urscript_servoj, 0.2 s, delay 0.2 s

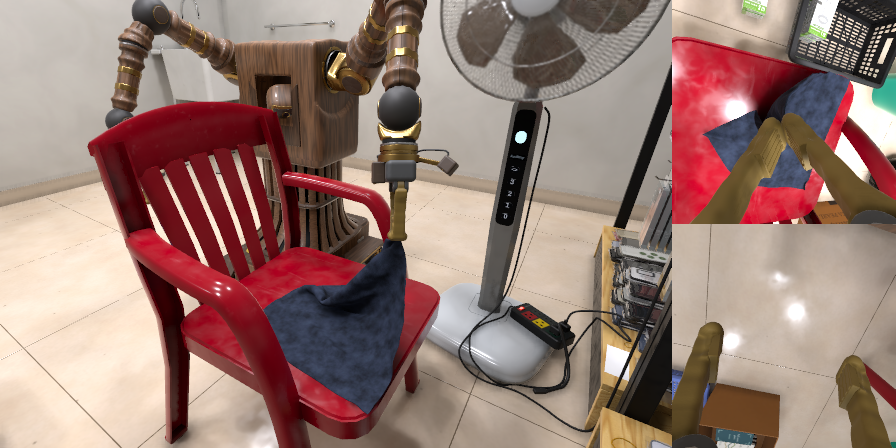R joints 121 1 1 96 -2 -24 2, 475 -239 452, 0 0 -100, 0 100 0, 100. L joints 141 36 -21 92 -25 -20 -78, 459 572 547, 27 18 -95, 81 49 33, 0. Torso joints 17. Camera 987 797 826, -75 -50 -42, -56 83 0
servoj([2.1158, 0.0104, 0.0097, 1.6787, -0.0332, -0.4225, 0.0264]) # right
rq_move(0) # right
servoj([2.4529, 0.6252, -0.3647, 1.6039, -0.4391, -0.3416, -1.3570]) # left
rq_move(255) # left
set_torso([0.017])

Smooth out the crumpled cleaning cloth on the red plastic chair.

servoj([2.4936, 0.5831, -0.4376, 1.7806, -0.4496, -0.2020, -1.3262]) # left
